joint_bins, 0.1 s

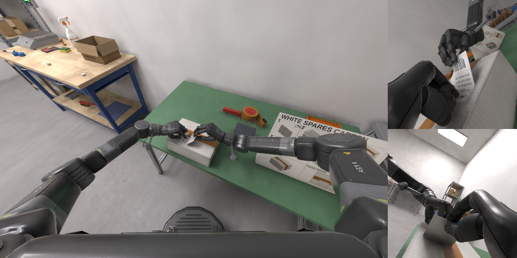R joints 64 39 -110 84 48 44 27, 459 -17 163, 20 83 -52, 30 45 84, 0, tips 15 39 124, 21 54 126, 7 55 125, -11 48 120, -27 51 109. L joints 43 32 -60 69 136 -49 -95, 489 45 114, 10 -62 -77, -11 77 -63, 0, tips 21 -44 80, 18 -47 124, 6 -44 74, -10 -40 66, -22 -39 59. Torso joints 379. Base. Head -1 50. Camera 69 0 687, 64 -1 -77, -1 -100 0

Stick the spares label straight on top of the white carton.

128 128 128 128 128 128 128 43 128 121 128 128 133 128 127 133 128 128 136 129 127 136 128 128 128 128 129 127 129 129 0 128 128 128 128 128 128 128 128 128 128 128 128 128 128 128 128 128 128 128 128 128
